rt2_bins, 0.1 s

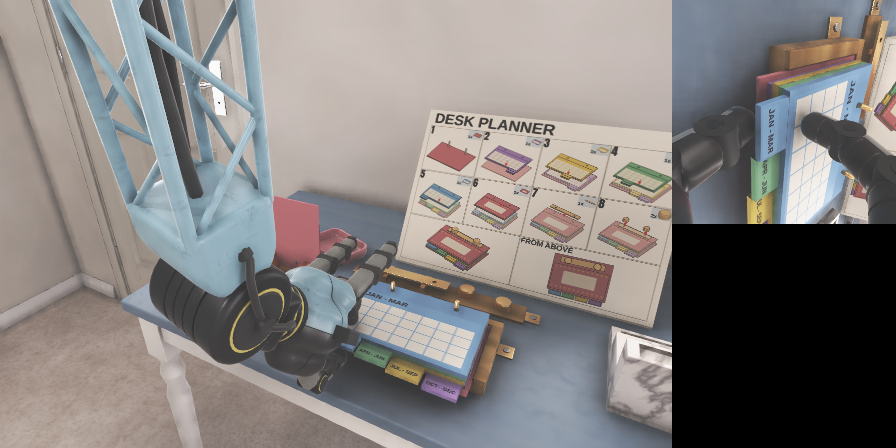R 641 -241 55, 70 13 -70, 69 13 71, 31, tips 0 -32 176, 30 120 161, 0 23 178, -30 125 157. Base. Camera 293 -522 450, 68 57 -46, 63 -77 -2

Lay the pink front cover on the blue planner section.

0 124 128 129 128 128 128 212 128 128 128 128 130 127 128 128 128 128 128 128 128 128 128
